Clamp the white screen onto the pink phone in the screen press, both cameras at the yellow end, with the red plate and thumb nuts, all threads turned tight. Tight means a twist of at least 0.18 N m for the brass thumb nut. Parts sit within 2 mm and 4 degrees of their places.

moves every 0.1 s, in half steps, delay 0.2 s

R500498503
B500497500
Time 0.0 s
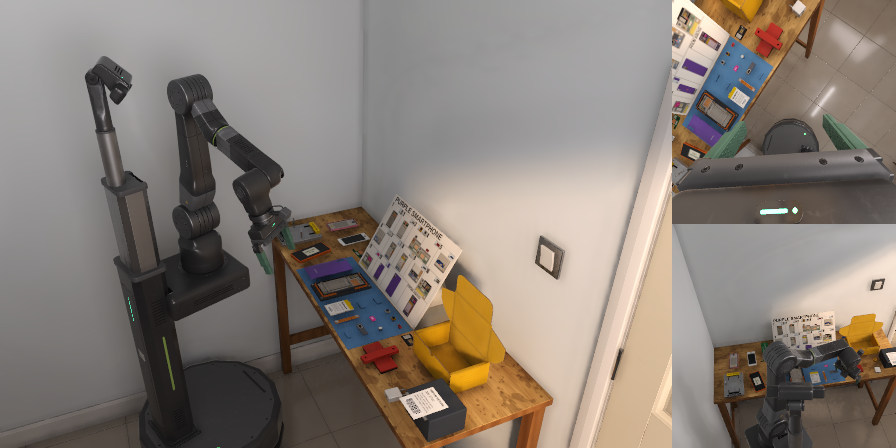C530 R465724590529596496456510411110e399625659

B499489500
B497478500
B495467500
B494457500
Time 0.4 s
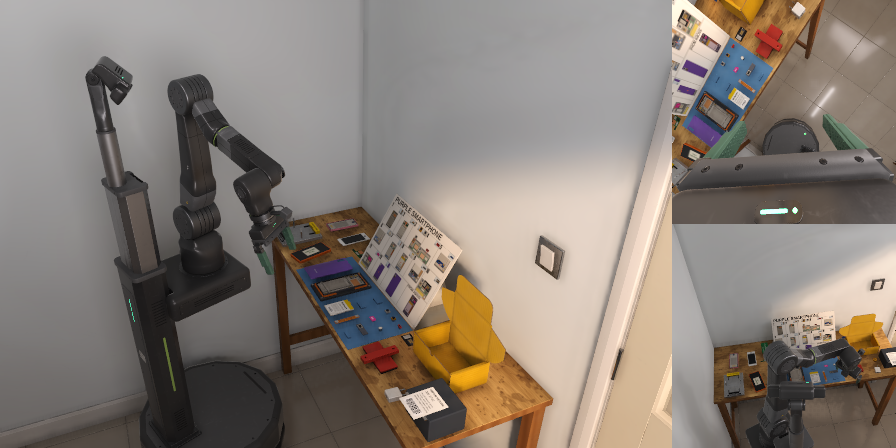C530 R467723588529596496456510411110e400625657

B493449501
B493443501
B492438500
B492435500
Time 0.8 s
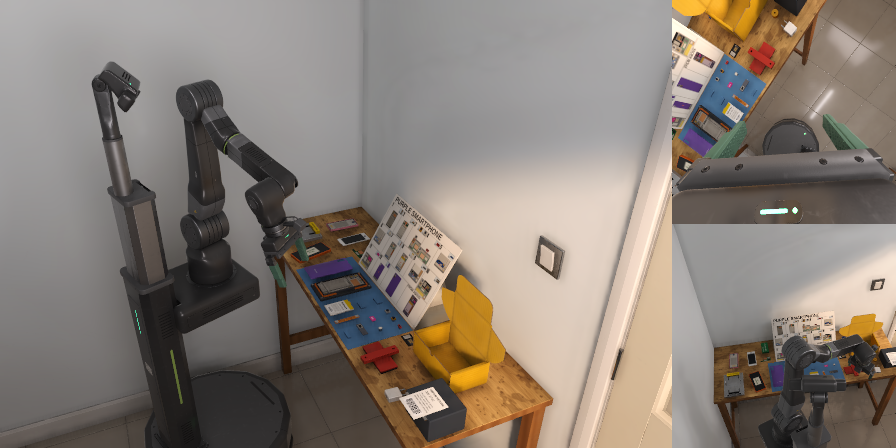C530 R479724569529596496456510411110e413625638

B491433501
R499500501 B491433501
B492436500
B492440500
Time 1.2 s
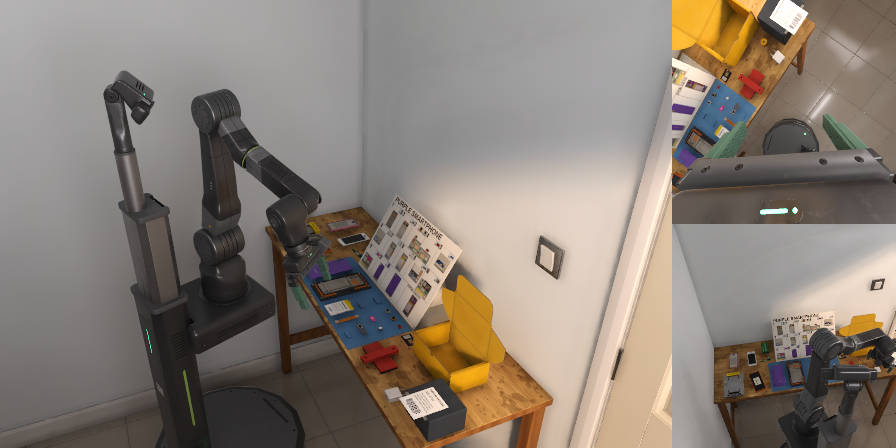C530 R496724545529596496456510411110e429625614

B493446500
B494454500
B495463500
B496472501
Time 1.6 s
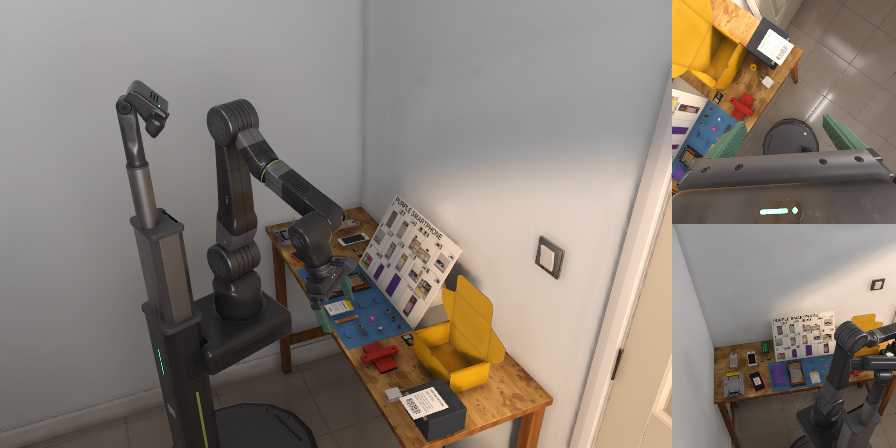C530 R509724525529596497456510411110e442625594

B498483501
hold
hold
hold
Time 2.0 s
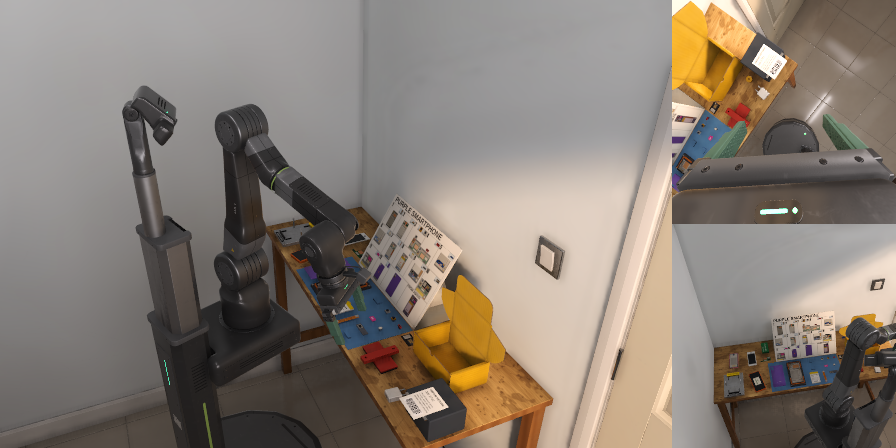C530 R514724518529596497456510411110e447625588

hold
hold
hold
hold
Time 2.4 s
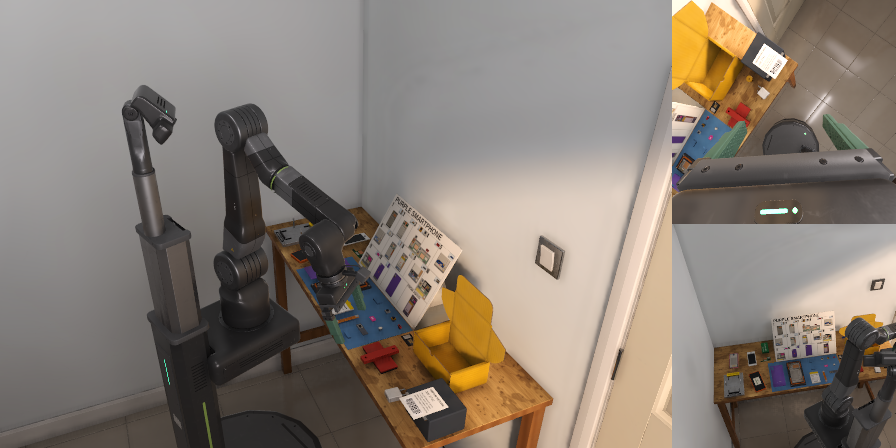C530 R513724519529596496456510411110e447625587

R501498504499498499466
R510498510494492497500
R519496520489484494500
R537494539481468488500
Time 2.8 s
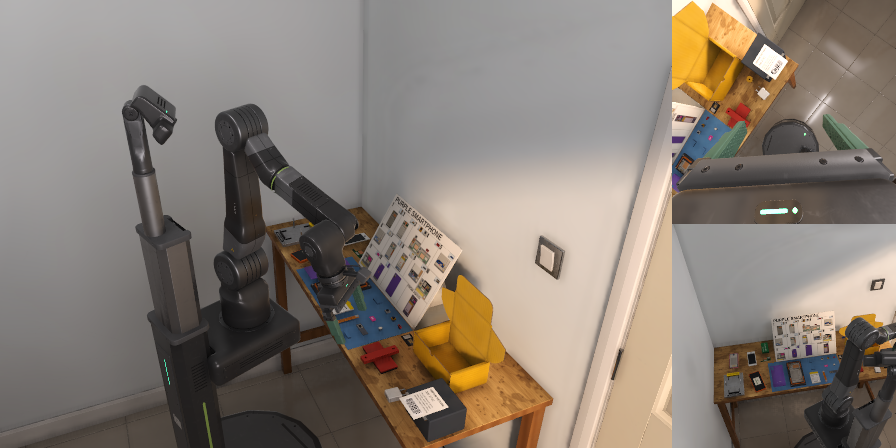C530 R514724519530595496457510410108e447625587

R552492555472454485500
R560492570465442483500
R561492580462436483500
R557492587459434486500
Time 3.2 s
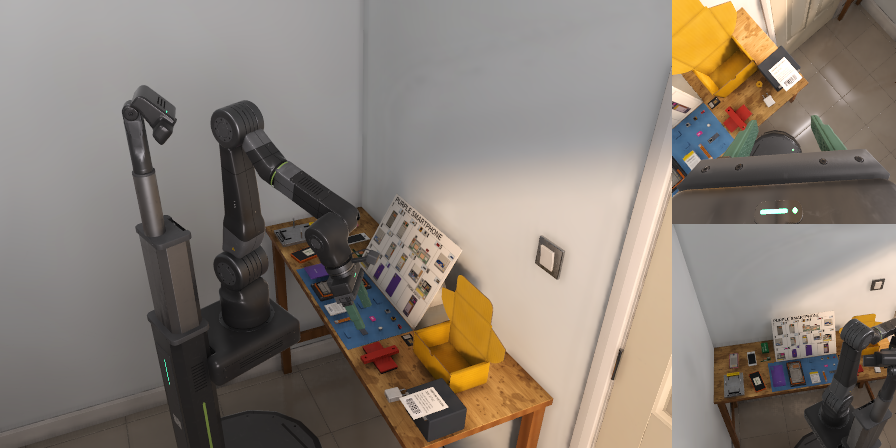C530 R523723528540591490483497401076e444624592

R551492589458434487500
R545496592459432489500
R539498595461432493500
R535498596459432494500
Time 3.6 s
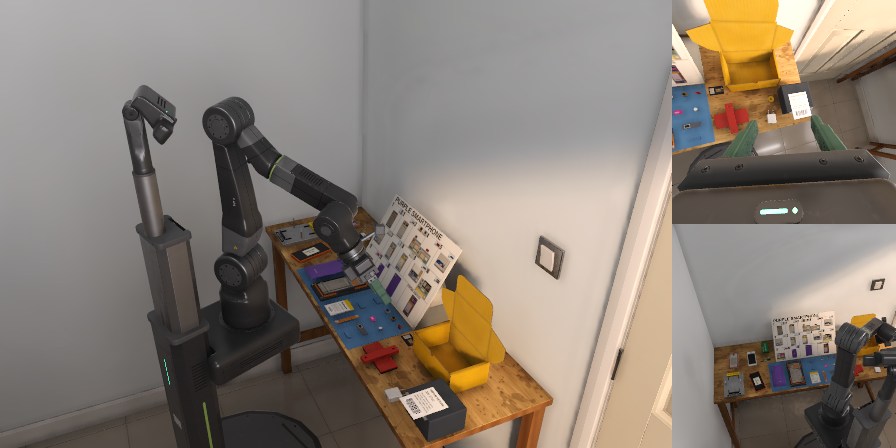C530 R535721546555583487529467410076e438623597

R532500599459432494500
R528502600461432496500
R525502603460432499500
R521502604460432499500
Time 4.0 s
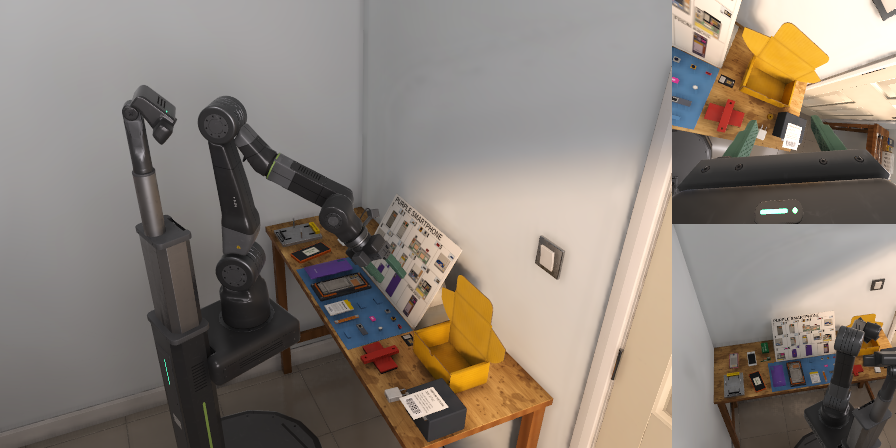C530 R542721567563577492564443448076e434623598

R516504605459432497500
R515506607459432497500
R511506608460432499500
R508506608459432497500
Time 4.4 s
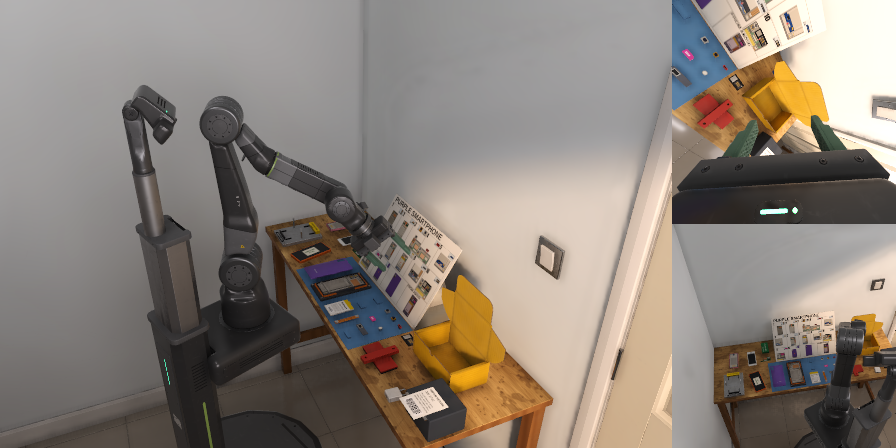C530 R546722591566575503574434511076e434623598

R504508609459432497500
R499510610459434497500
R496510610458434496500
R494510610458432496500
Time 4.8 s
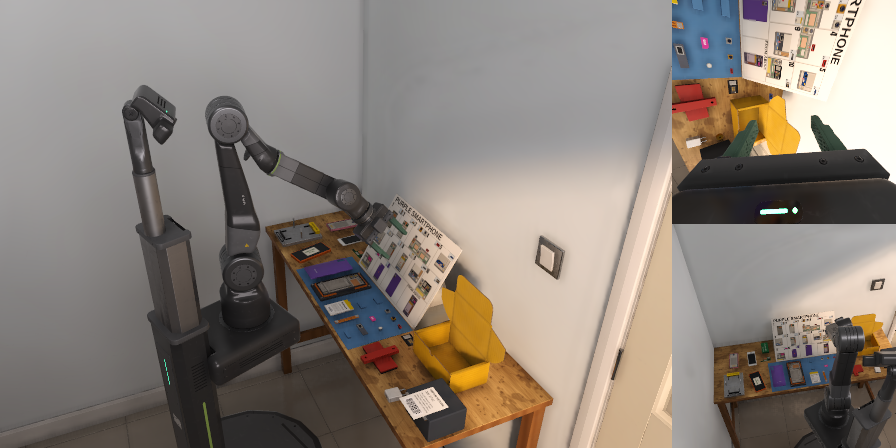C530 R547723614564576512554444563076e437623599

R491512610458432496500
R487514609458434493500
R484516608458434493500
R481516608456434491500
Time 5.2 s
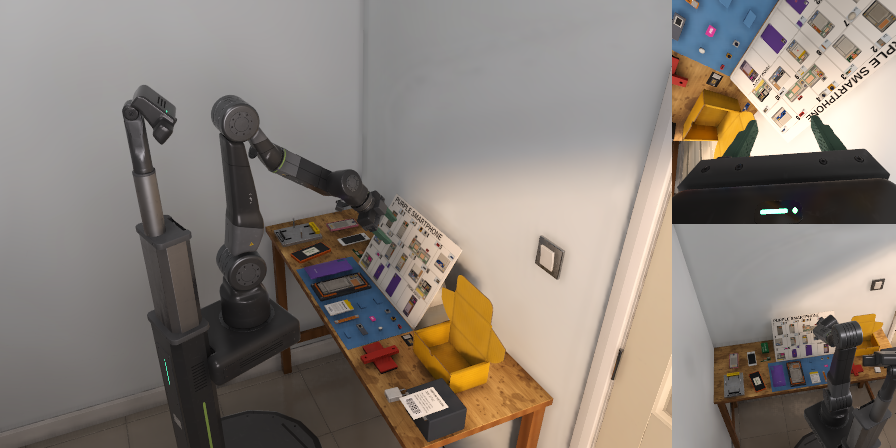C530 R546725635560578517518465592076e441624601

R480518607456436491500
R475520605455436490500
R472522605455436490500
R470524602457436489500
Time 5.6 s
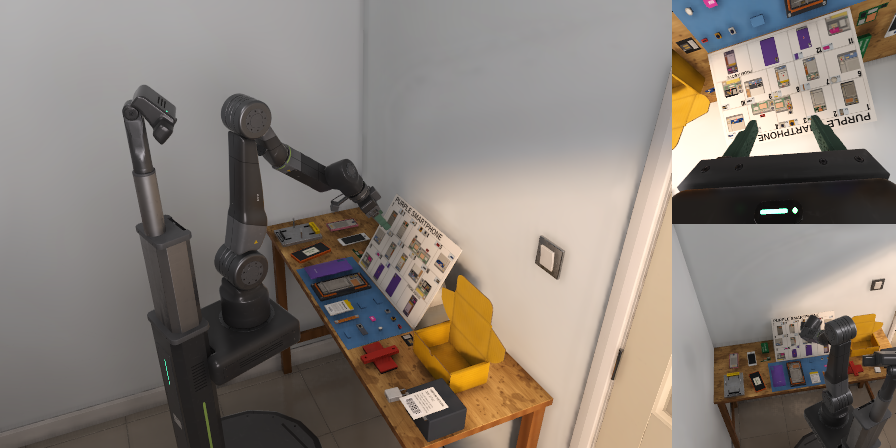C530 R540730661556580520465502594076e448625611

R470524599455438487500
R468526598454438486500
R467530599454440486500
R466534598454440486500
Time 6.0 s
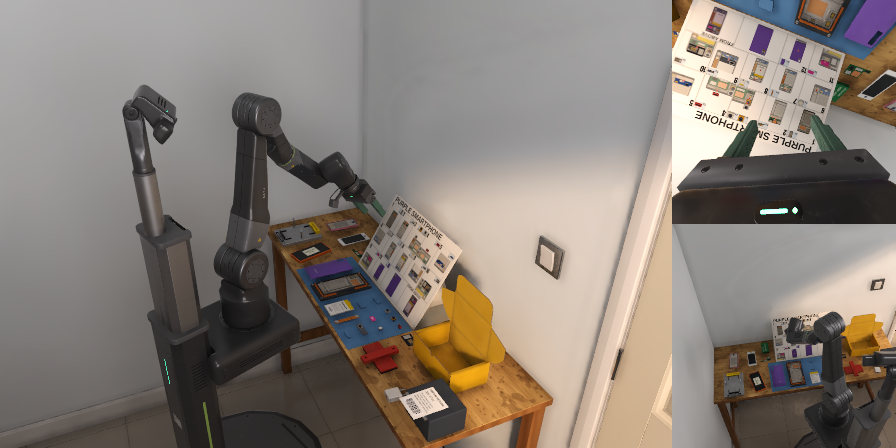C530 R535734680555581518432531567076e452627620

R466534595454440486500
R464536594455442484500
R466540592455442484500
R464542591454442483500
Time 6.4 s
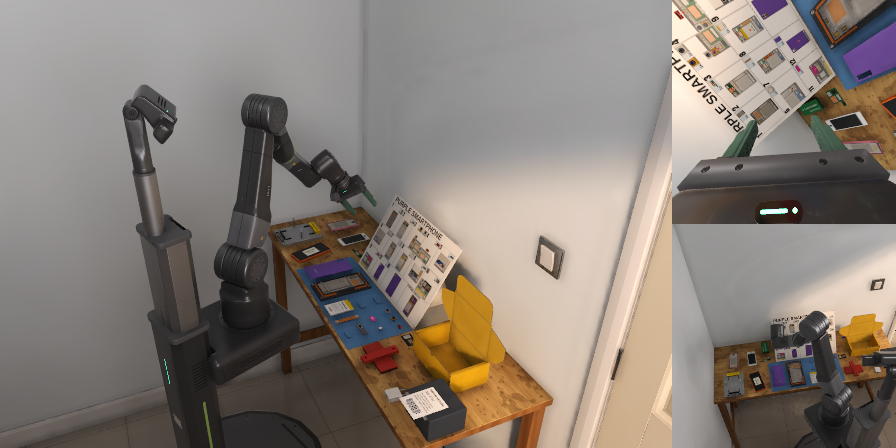C530 R527742701557581514418555517076e455632635

R465544588454442483500
R465546588455444484500
R466550587455444484500
R466552587457444486500
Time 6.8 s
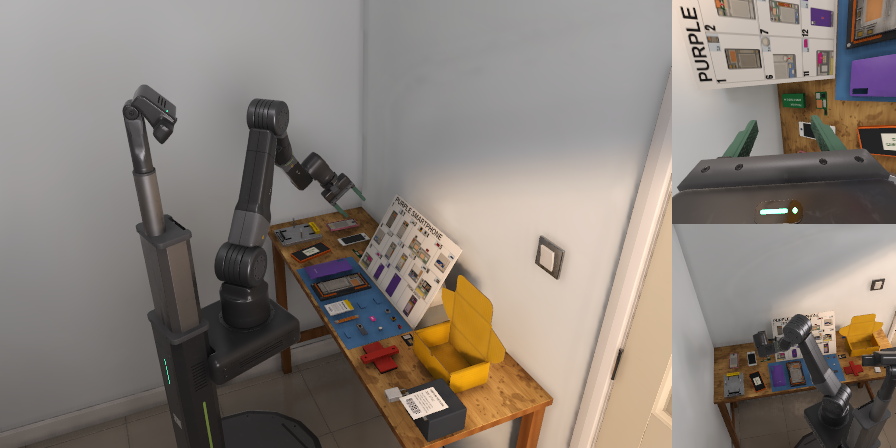C530 R519753723562577512433560456076e455643658

R465554585457444486500
R466554584457442486500
R466556584458442484500
R466558584459444486500
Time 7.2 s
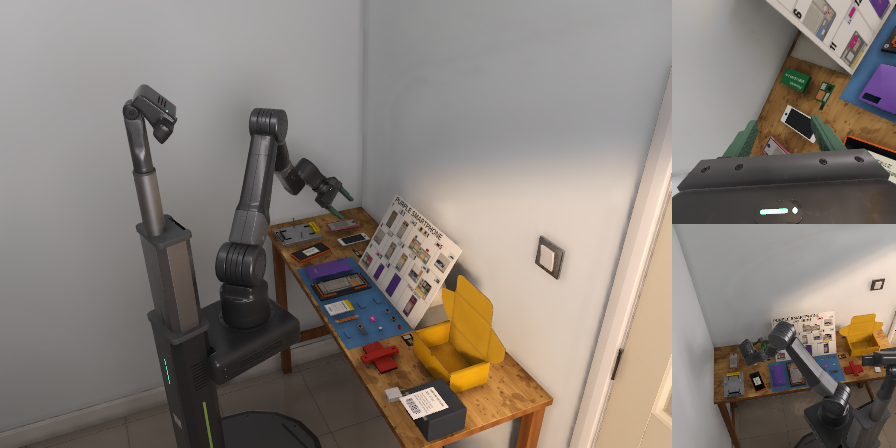C530 R511765742565575514467544417076e452656674

R466558581461444487500
R468556577464444487500
R469550570468448486500
R473542559473458489500
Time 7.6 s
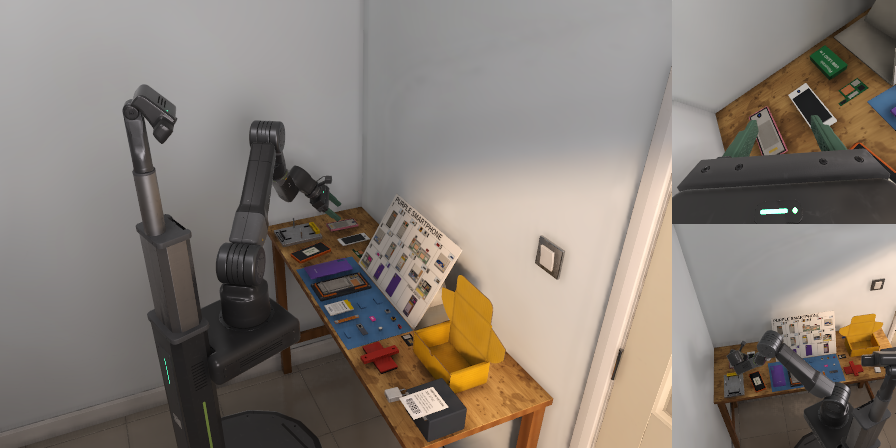C530 R504777760566572519509518402076e449671687

R479532545482468492500
R486520526487478495500
R493508512493486498500
R497502506
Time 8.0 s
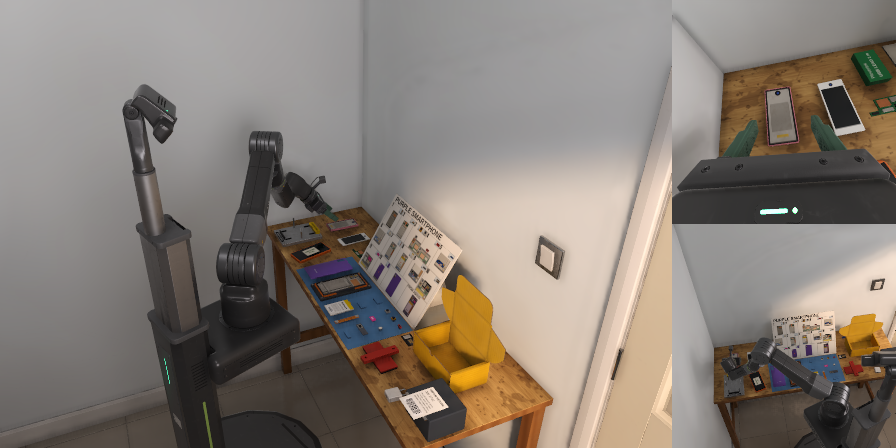C530 R499785770566571524532502405076e447679692

hold
R500498497
hold
hold
hold
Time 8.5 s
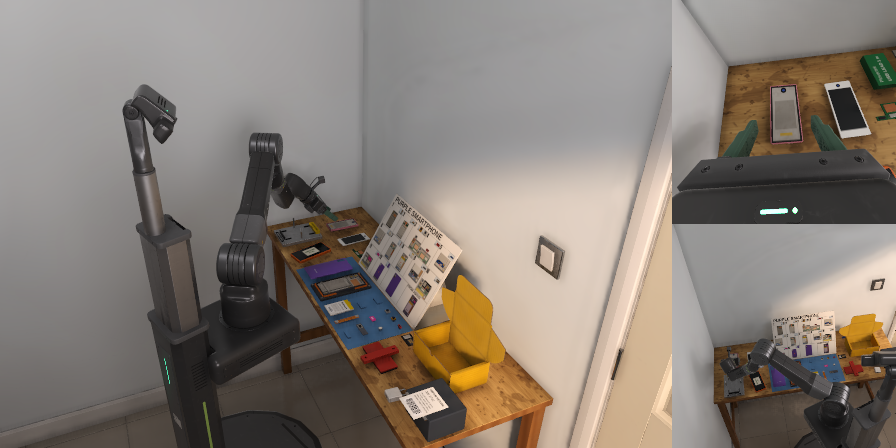C530 R499786771565572525536500407076e446680693

R500496497
R499496496
R499496496
hold
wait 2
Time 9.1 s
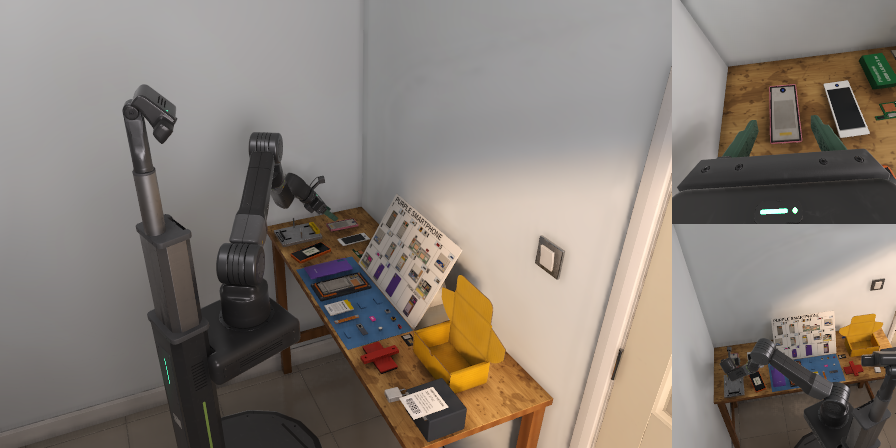C530 R498785771565572525536500407076e446680693

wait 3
R508506500
R517514503
R529528508
R535538511
R527540508
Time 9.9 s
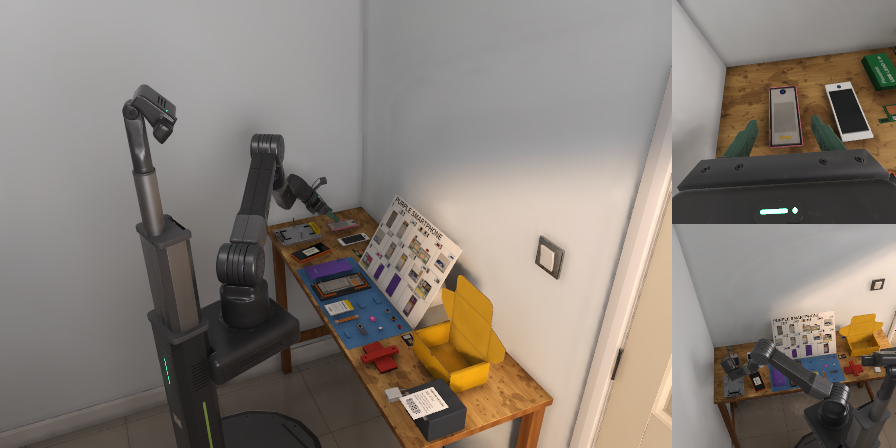C530 R501788772565572525536500407076e447682693

R513534502
R503526500501500499500
R501518499
R500508497
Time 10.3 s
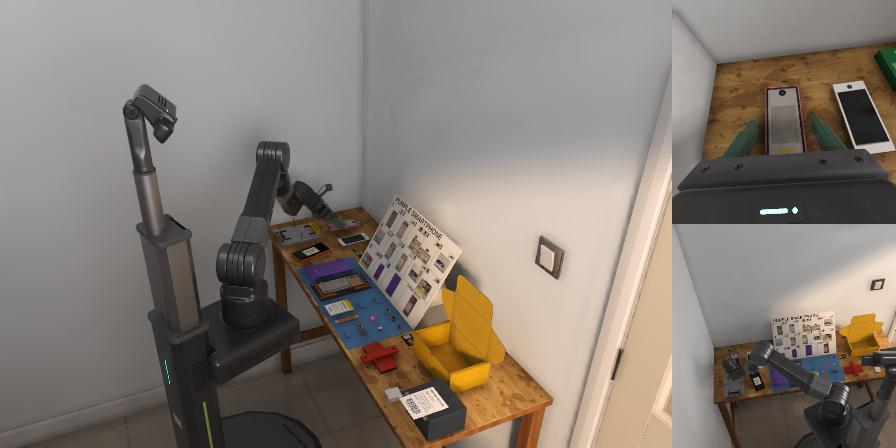C530 R506796774565572525536500407076e451689696

hold
hold
R499498499500500500477
hold
hold
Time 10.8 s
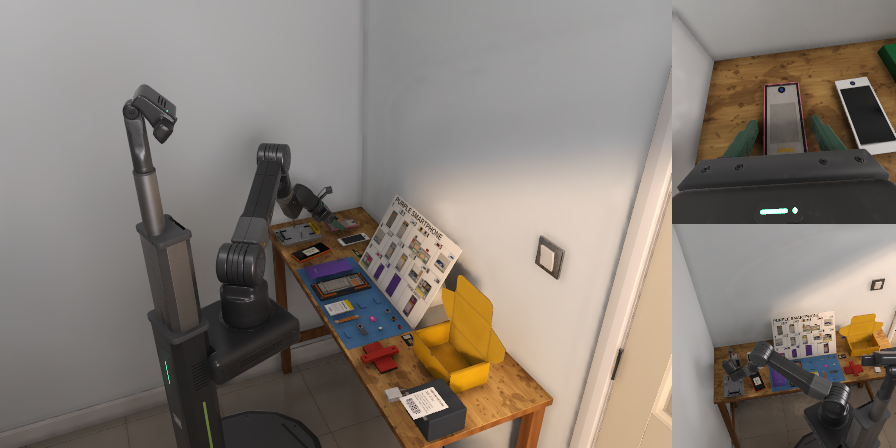C530 R506798774565571525536500407076e451692697

R500496497
hold
hold
hold
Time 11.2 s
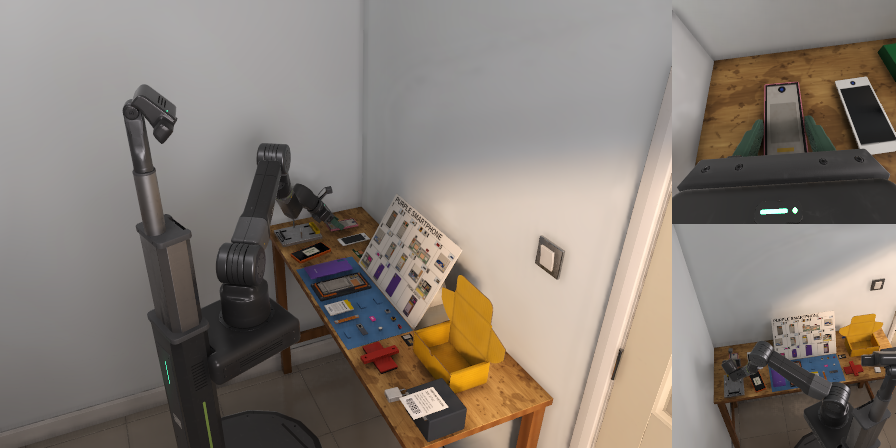C530 R506798774565571525536500407058e451692697

hold
R500486497
R497472497
R486450494
R469434488
R445430480500498497500
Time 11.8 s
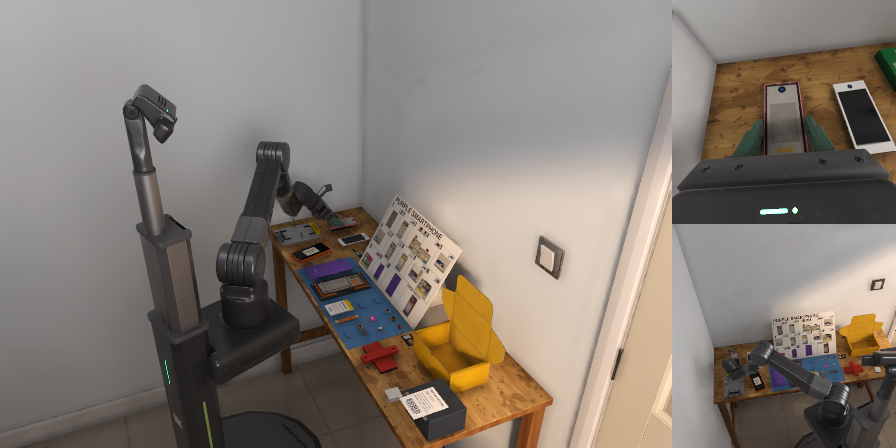C530 R505795774565572525536500407058e451690697

R426436474
R413452469500498500500
R409466464499498501500
R406488462500496500500
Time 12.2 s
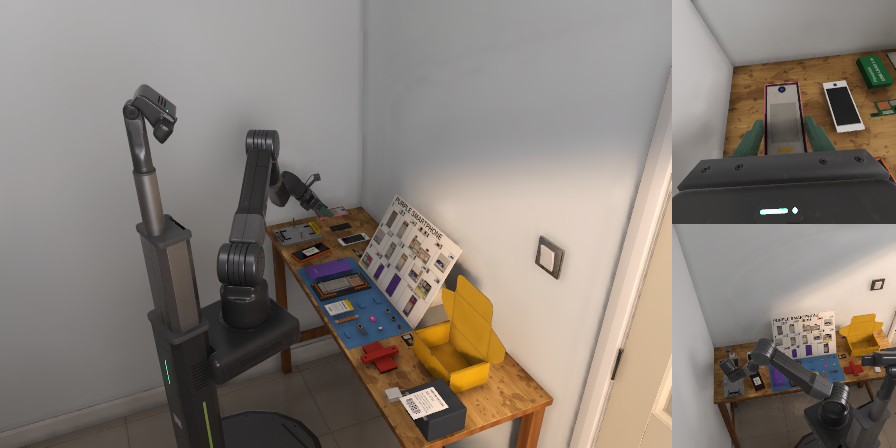C530 R492781770566571526537500407058e444677691

R407504459
R415516459499498501500
R426518462499498501500
R443516468
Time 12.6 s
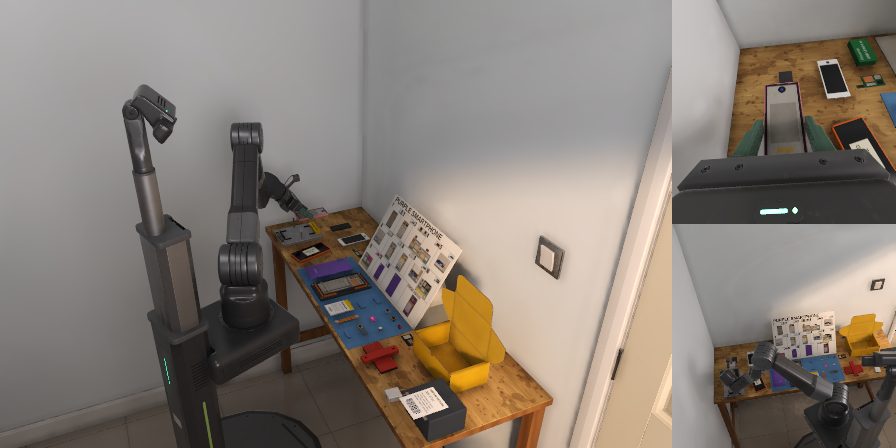C530 R471780760565571527539500408058e430669686

R458514476500498500500
R478514485
R492512494
hold
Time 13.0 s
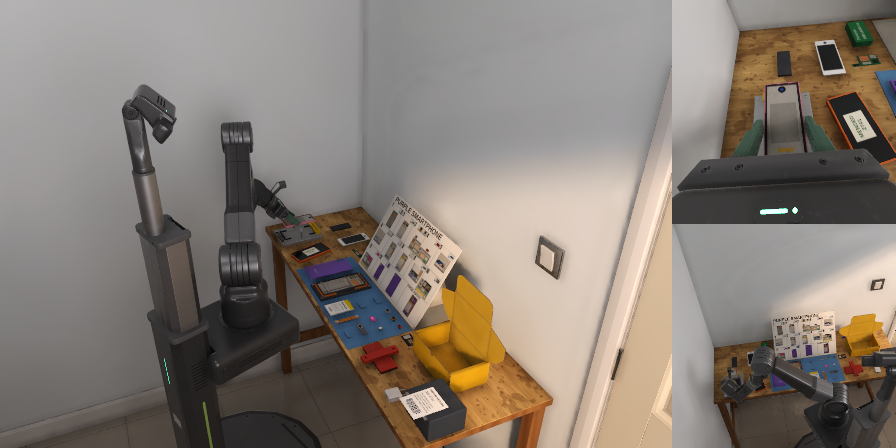C530 R461784756564571528541499409058e425669686

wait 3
R500498497
hold
hold
R499506501501502501500
R497514503
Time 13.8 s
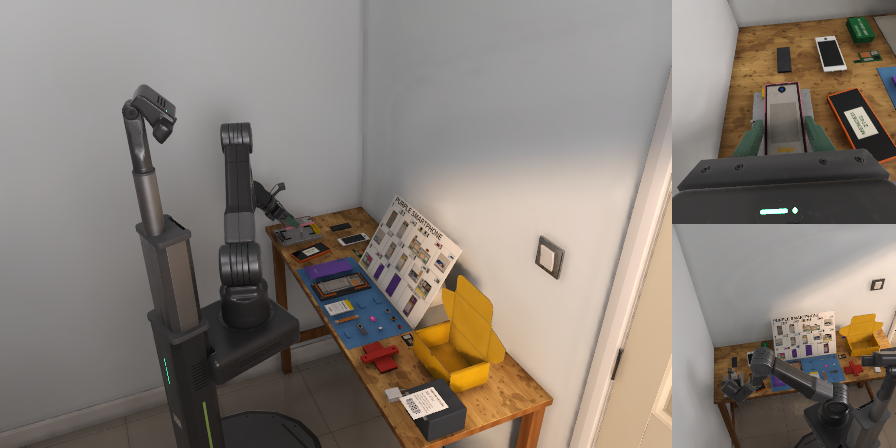C530 R461785756564571528541499409058e425669686

R497522503
R499526501
R500528500
R500528497
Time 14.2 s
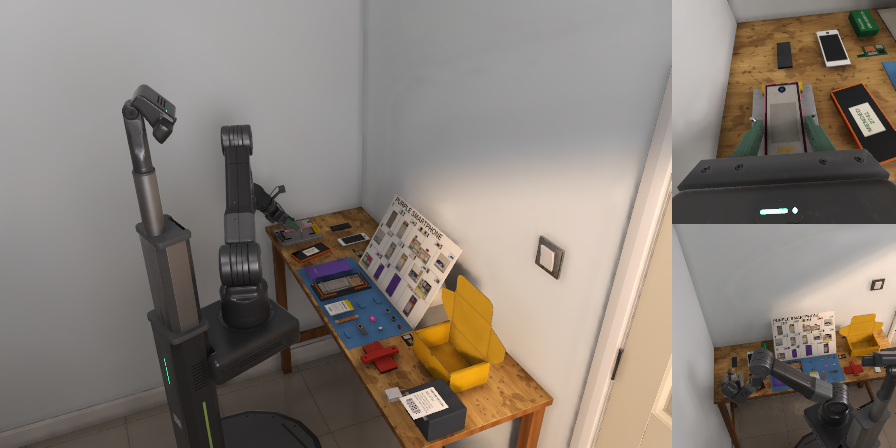C530 R461790757564572528540500408058e424673688

R500522497
R500516497
R500512497
R500508497500500500510
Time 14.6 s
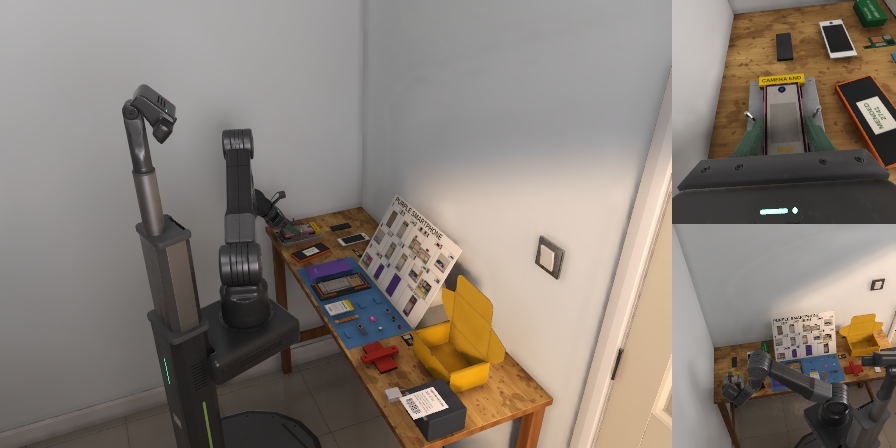C530 R461794757564572528540500408058e424676690

R500502497500500500507
hold
hold
R499498499
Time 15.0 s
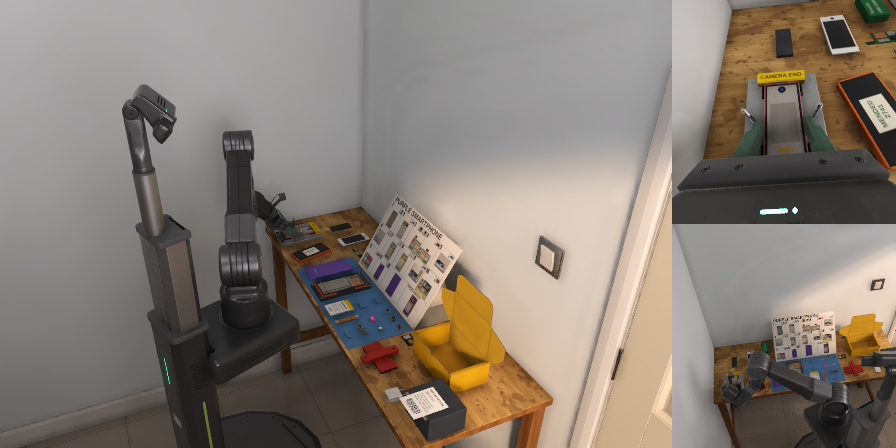C530 R461796757564572528540500408066e424678691

hold
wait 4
R500486497
R500472497
R500454497
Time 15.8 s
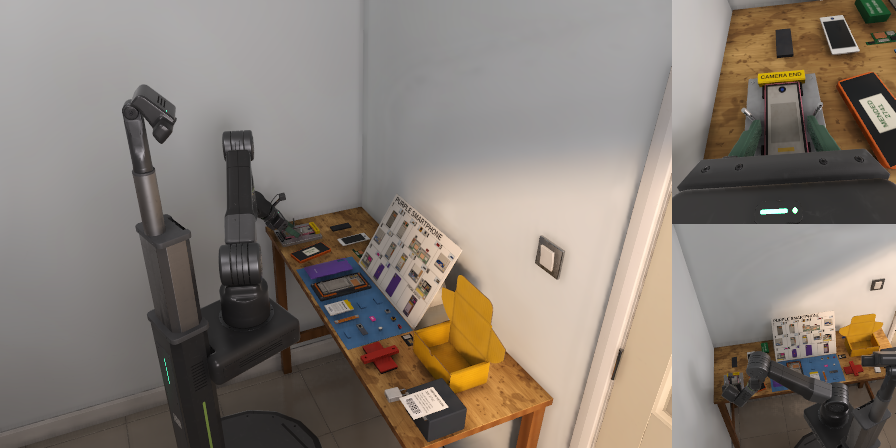C530 R461796757564572528540500408065e424678691

R504444496
R523444495
R548454493
R577468488
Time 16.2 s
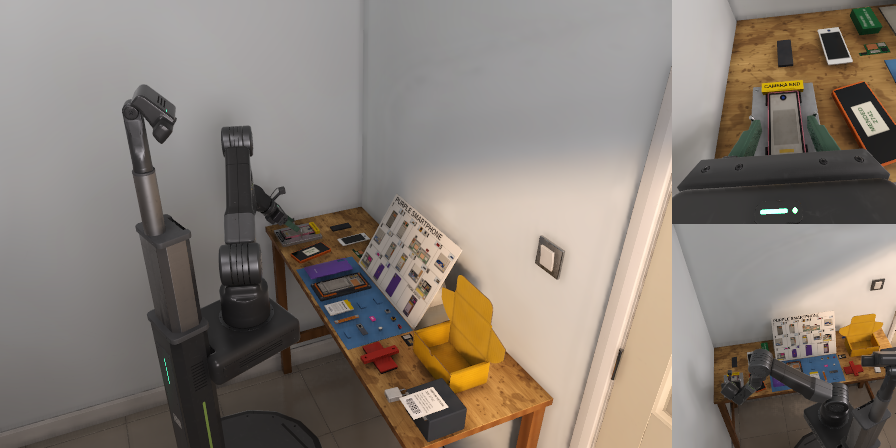C530 R461788757564572528540500408065e424672688

R594480483
R600494478
R600500478
R600506472500498500500
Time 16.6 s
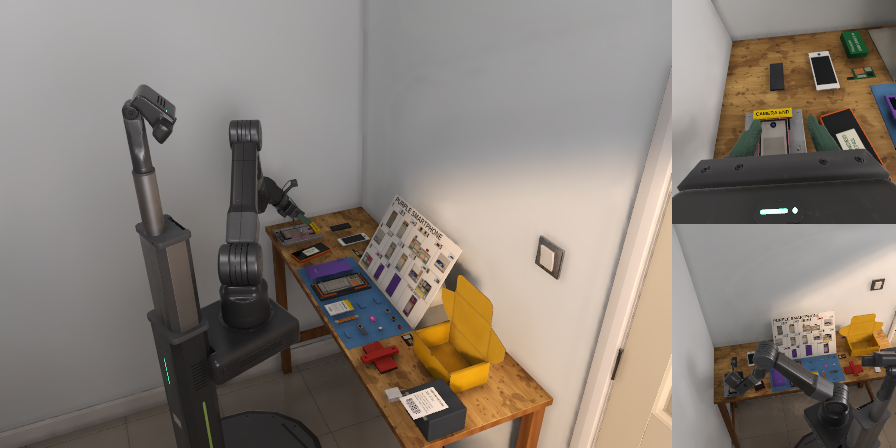C530 R476781755564572528540500408065e434666684

R599508471
R590510470
R577510471
R562508475
